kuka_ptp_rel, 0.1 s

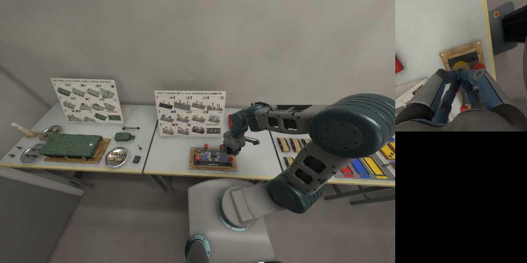R joints 80 -107 6 134 0 40 -84, 334 -40 108, 0 0 -100, -36 93 0, 1, tips 0 -9 159, 11 0 159, 0 10 159, -11 0 159. Torso joints 574. Base. Camera 10 158 755, 58 -4 -81, -7 -100 0

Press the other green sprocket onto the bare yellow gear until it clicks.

PTP_REL {A1 -0.10, A2 0.12, A3 0.33, A4 0.13, A5 -0.01, A6 -0.46, A7 -0.01}
GRIP(0.0)
SET_base({forward -0.1, left 0.0, turn_left -0.04})
